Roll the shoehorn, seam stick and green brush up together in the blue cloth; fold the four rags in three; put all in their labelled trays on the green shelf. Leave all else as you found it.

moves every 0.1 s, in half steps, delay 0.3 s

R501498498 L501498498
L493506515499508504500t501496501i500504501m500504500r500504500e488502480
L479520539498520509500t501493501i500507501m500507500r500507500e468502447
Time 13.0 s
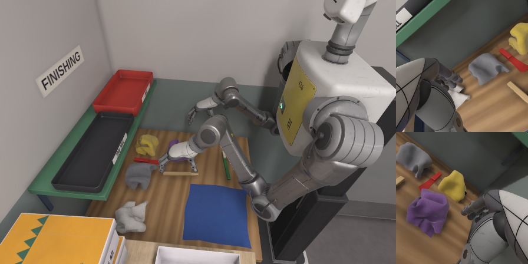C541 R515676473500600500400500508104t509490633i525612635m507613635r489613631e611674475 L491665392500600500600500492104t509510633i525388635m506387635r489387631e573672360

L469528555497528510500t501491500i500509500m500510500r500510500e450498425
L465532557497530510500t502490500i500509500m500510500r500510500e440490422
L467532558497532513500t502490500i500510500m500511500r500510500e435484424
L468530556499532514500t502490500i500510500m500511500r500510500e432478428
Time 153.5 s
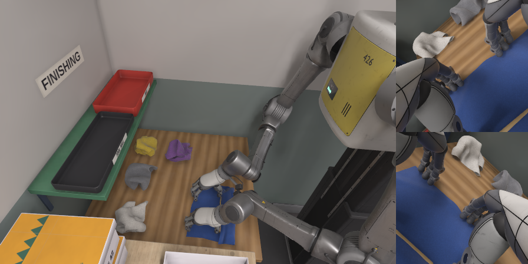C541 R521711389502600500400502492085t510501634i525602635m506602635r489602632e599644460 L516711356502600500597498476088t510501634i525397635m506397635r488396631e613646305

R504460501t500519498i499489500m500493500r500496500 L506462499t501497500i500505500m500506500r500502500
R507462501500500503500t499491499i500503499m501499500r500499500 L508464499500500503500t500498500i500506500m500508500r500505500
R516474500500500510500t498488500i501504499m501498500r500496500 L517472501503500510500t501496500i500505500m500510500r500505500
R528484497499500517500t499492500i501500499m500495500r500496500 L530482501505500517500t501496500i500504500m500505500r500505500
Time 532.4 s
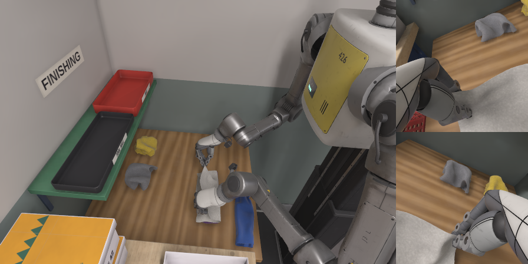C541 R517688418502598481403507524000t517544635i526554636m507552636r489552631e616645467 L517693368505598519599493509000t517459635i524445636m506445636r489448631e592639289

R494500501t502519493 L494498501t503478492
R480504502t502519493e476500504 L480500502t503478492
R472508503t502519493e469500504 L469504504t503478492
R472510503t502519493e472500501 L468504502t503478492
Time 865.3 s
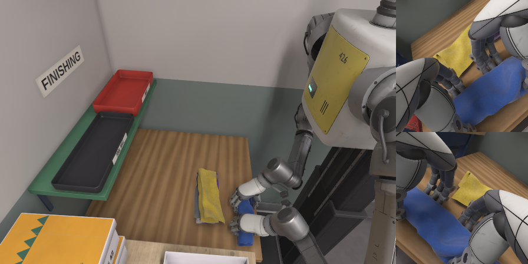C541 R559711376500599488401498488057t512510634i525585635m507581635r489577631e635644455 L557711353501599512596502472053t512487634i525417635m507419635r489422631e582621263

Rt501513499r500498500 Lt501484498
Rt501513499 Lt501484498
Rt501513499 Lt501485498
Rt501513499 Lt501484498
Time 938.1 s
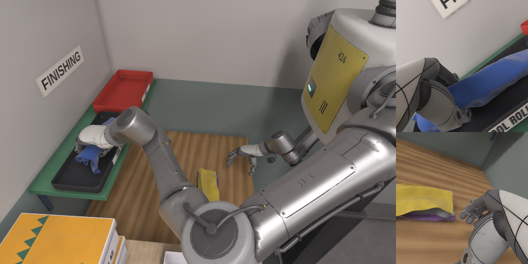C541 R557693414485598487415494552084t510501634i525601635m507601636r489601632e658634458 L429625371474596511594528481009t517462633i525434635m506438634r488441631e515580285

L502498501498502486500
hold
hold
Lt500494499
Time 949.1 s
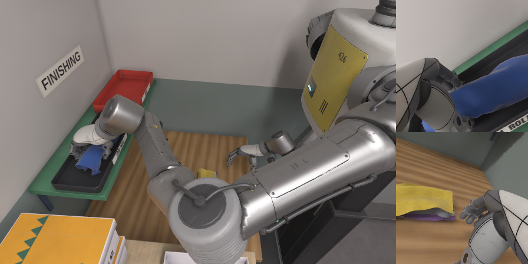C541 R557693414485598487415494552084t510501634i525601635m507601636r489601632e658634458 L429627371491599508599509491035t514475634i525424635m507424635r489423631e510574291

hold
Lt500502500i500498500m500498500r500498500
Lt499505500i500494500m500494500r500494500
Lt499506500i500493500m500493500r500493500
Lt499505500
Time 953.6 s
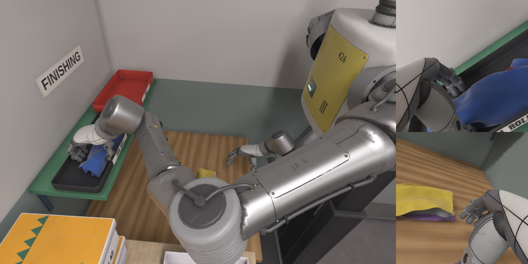C541 R557693414485598487415494552084t510501634i525601635m507601636r489601632e658634458 L429627371491599508599509491062t512488634i525410635m507410635r489410631e510574291

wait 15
L502494501t500502500i500498500m500498500r500498500
L502488501t500503500i500497500m500497500r500497500
L502484501
L503484500t500501500
L502482501
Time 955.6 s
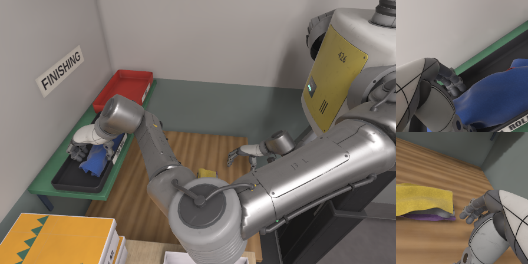C541 R557693414485598487415494552084t510501634i525601635m507601636r489601632e658634458 L428626371491599508599509491064t512489634i525409635m507409635r489409631e510574291

L502480501t500501500i500499500m500499500r500499500e493482502
L502478501500500497500
L502476501499500494500
L502472504499500494500
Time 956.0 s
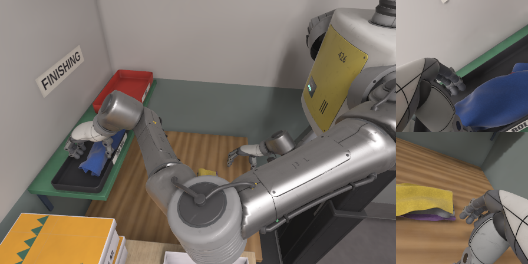C541 R557693414485598487415494552084t510501634i525601635m507601636r489601632e658634458 L428624371491599508599509491067t512491634i525408635m507407635r489407631e510573291

L502472504499500494500
L502470504
L499470504501500496500
L501472506501498493500
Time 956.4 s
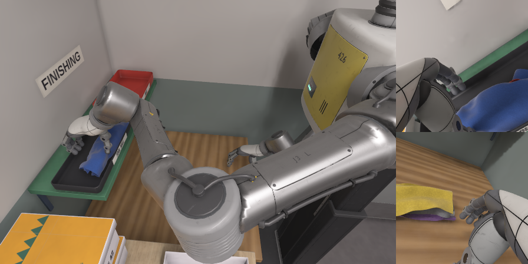C541 R557693414485598487415494552084t510501634i525601635m507601636r489601632e658634458 L428619371495600507599506491069t512492634i525407635m507407635r489406631e509568291

L499474507502496491500
L499474512503494492500
L497474513503494492500
L498474516503494492500
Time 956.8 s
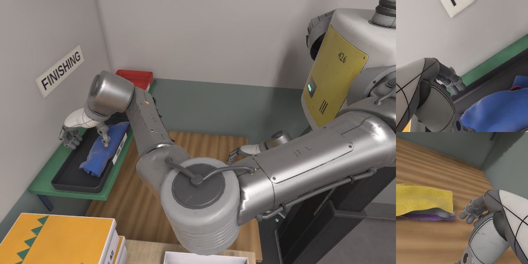C541 R557693414485598487415494552084t510501634i525601635m507601636r489601632e658634458 L428613372499600508600502492069t512492634i525407635m507407635r489406631e507564293

L498474519503494492500
L498476519503492492500
L498478519503494492500
L500484513504496495500
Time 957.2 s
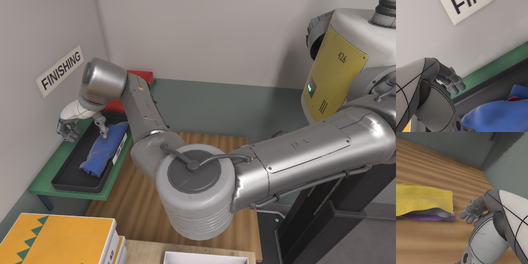C541 R557693414485598487415494552084t510501634i525601635m507601636r489601632e658634458 L427608375504599511600496496069t512492634i525407635m507407635r489406631e505561296

L502494504501498498500
hold
hold
L521494499501510506500t500501500i500498500m500498500r500498500
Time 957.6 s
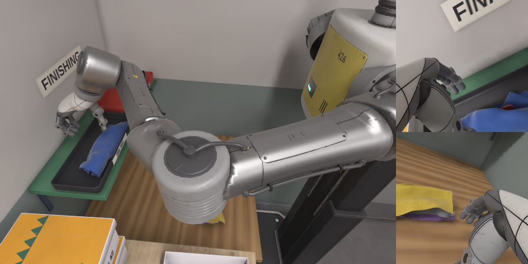C541 R557693414485598487415494552084t510501634i525601635m507601636r489601632e658634458 L427605378508599513600492500069t512492634i525407635m507407635r489406631e504559300

L540492498500518510500t499505500i500495500m500495500r500495500e514498460
L549494496501522511500t499507500i500493500m499493500r500493500
L549494496503524510500i500494500
L549496496501524508500m500497500r500497500
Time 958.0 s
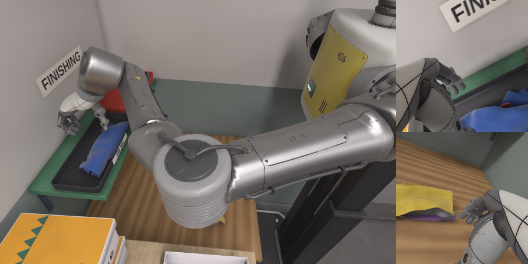C541 R557693414485598487415494552084t510501634i525601635m507601636r489601632e658634458 L429604378506599513600494495071t512492634i525406635m507405635r489405631e504559299

L547496496500522510500
L548498497500522510500
L548500497503524510500
L550498498503524510500
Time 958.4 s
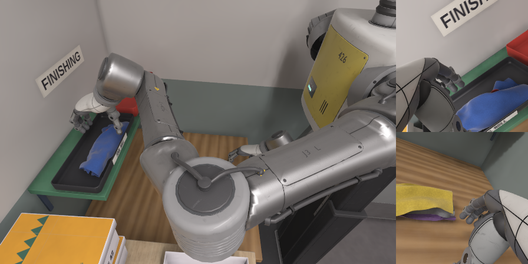C541 R557693414485598487415494552084t510501634i525601635m507601636r489601632e658634458 L439604377501599513598502479084t511499634i525399635m506399635r488399631e508560289

L551498497501522508500
L549500496500520510500
L550506498499520507500e520498468
L550508498498520506500e518502474
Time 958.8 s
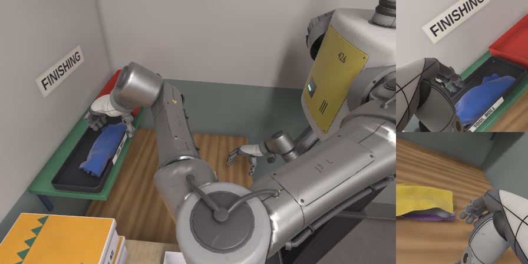C541 R557693414485598487415494552084t510501634i525601635m507601636r489601632e658634458 L448603376495599514592510463084t510499634i525399635m507399635r488398631e513562280

L550512501497522508500e517508478
L552518502498520509500e520512475
L552522502499520507500e520516478
L552526502499520507500e520520480
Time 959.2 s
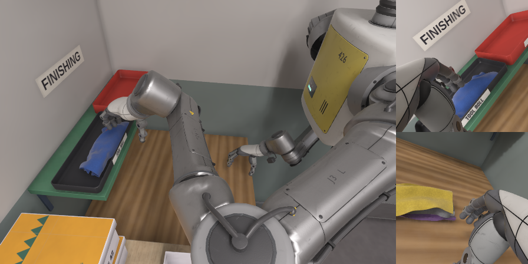C541 R557693414485598487415494552084t510501634i525601635m507601636r489601632e658634458 L457604376491599514586515452084t510499634i525399635m507399635r488398631e517563274

L550526504498520509500
L552530505498520509500
L549530503498518506500
L532518502499512504500
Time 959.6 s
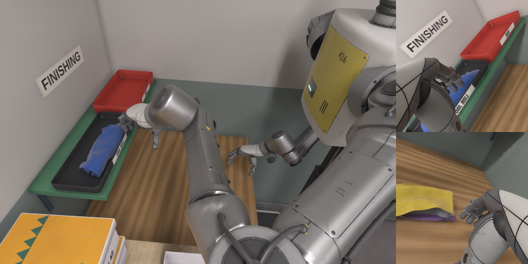C541 R557693414485598487415494552084t510501634i525601635m507601636r489601632e658634458 L468610376486598515576520438084t510499634i525399635m507399635r488398631e522566269

hold
L503500502
hold
hold
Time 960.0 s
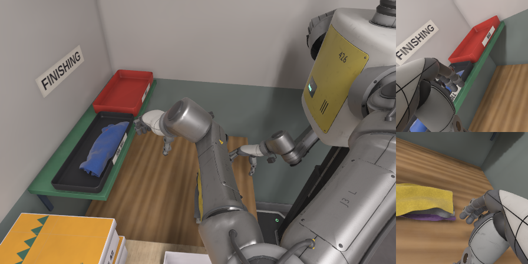C541 R557693414485598487415494552084t510501634i525601635m507601636r489601632e658634458 L476615376483597515568523430084t510499634i525399635m507399635r488398631e526571266

hold
B496500500
B484500500
B472500500
B469500500
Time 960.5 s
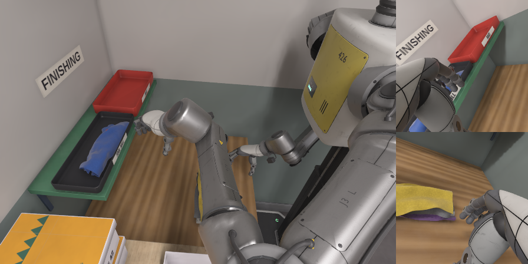C541 R557693414485598487415494552084t510501634i525601635m507601636r489601632e658634458 L475615376483597515568522430084t510499634i525399635m507399635r488398631e526571266

B479500500
B490501495
L482508504500500497500 B494505482
B492509464
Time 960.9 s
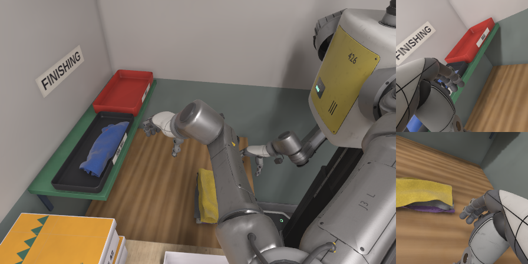C541 R567693413485598487415494552084t510501634i525601635m507601636r489601632e668634457 L485615376483597515568522430084t510499634i525399635m507399635r488398631e535571265

B488514448
B485516439
B484516438
B485514446
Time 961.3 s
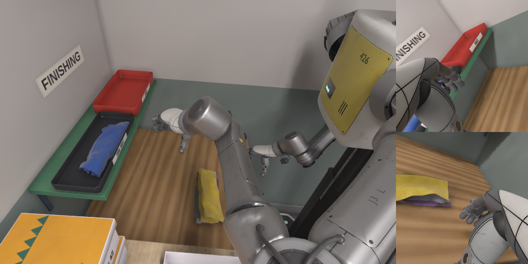C541 R571693415485598488417494556084t510501634i525601635m507601636r489601632e675634453 L487615382485598516564522427084t510499634i525399635m507399635r488398631e533570268

B489511459
B495506478
hold
hold
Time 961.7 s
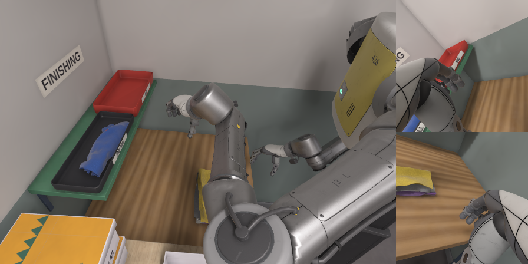C541 R585692417482598491428494569084t510501634i525601635m507601636r489601632e692634438 L497614398487597518551522417084t510499634i525399635m507399635r488398631e520570279

hold
hold
hold
hold
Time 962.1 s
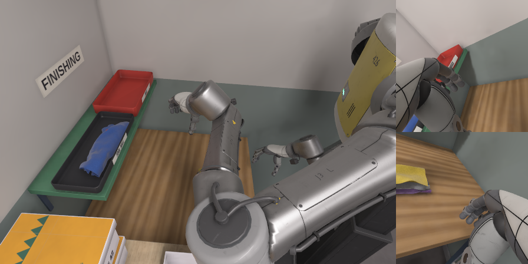C541 R585693418483598492431494572084t510501634i525601635m507601636r489601632e694634434 L496615402488598519548522415084t510499634i525399635m507399635r488398631e517570283

hold
hold
hold
hold
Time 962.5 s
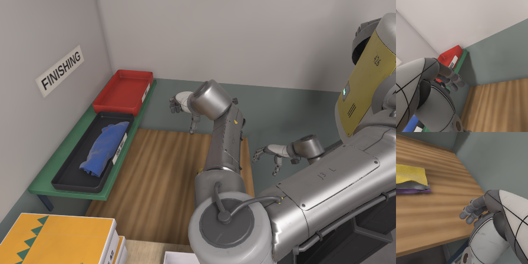C541 R586693418482598492431494572084t510501634i525601635m507601636r489601632e694634434 L497615402488597519548522415084t510499634i525399635m507399635r488398631e517570282

R495496496502496501500t500502500i500497500m500498500r500498500 L513514487503496500500t500503500i500498500m500497500r500497500
R485494490503492505500t501506500i500493500m500494500r500495500 L521530476504490501500t499506500i500494500m500494500r500494500
R479492488503488505500t501509500i500490500m500491500r500492500 L526540470507488501500t499507500i500493500m500493500r500493500
R480492490503488505500t502510500i500490500m500490500r500490500 L528540471507488501500
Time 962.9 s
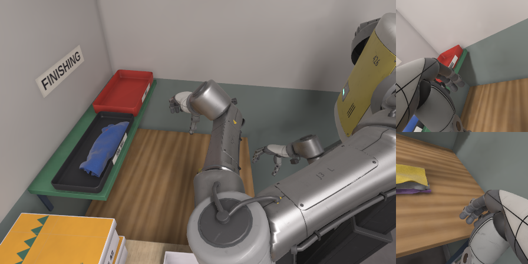C541 R586693418482598492431494572084t510501634i525601635m507601636r489601632e694634434 L497615402488598519548522415084t510499634i525399635m507399635r488398631e517570282

R479494491503488505500t502510500i500490500m500490500r500489500 L528544471506488499500
R481496492503490505500t502511500i500490500m500489500r500489500 L528542474504490501500
R481496492503490505500t502510500i500489500m500489500r500489500 L528544474506490502500
R479496491502488507500t501509500i500489500m500489499r500490500 L530544475507488501500
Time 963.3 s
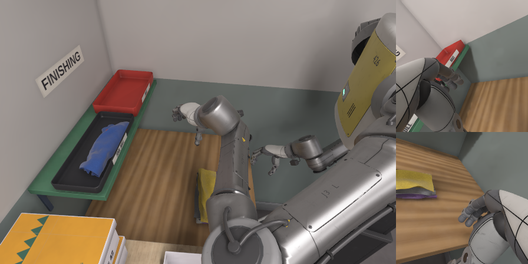C541 R582691416480598492427491567069t512508634i525592635m507594636r489595632e692636435 L501621397487597522553525419098t509506634i525392635m507392635r488392631e523580277

R479496491503488505500t501509500i500495500m500494499r500494500 L530546475506488499500
R481498492503490505500t501507500i500496500m500495500r500494500 L530546475506488499500e547546479
R478498493503490505500t500502500i500497500m500496500 L531548476506488502500e550544478
R479498494503488505500t500502500i500497500 L531548476506490502500e556546481
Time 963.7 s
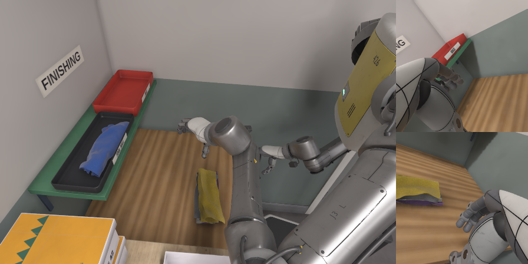C541 R577691414477597494422485560039t514522634i525577635m507578635r489579632e688637437 L507631391484595525560530426099t509507634i525391635m507391635r488391631e533591271

R479496494503488505500t500503500m500499500 L532548479506490499500e559548483
R479498494502488507500t500500501 L533548478507488501500e564548484
R479500494501490506500t499500500 L536550477508488506500
R477498494502490504500t500501500 L539554477510490513500
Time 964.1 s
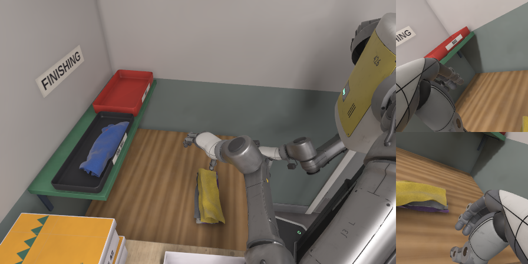C541 R572690412474596495418481553029t515528634i525572635m507572635r489573632e684639440 L512641386482594528566533432099t509507634i525391635m507391635r488391631e544601267

R477498494503490505500t500501500 L541556477512490517500
R478498495503488505500e475506521 L544560476512490517500
R478500495503490505500e475506521 L544562476513490516500
R478502495503490505500 L546564478513490516500e632546500
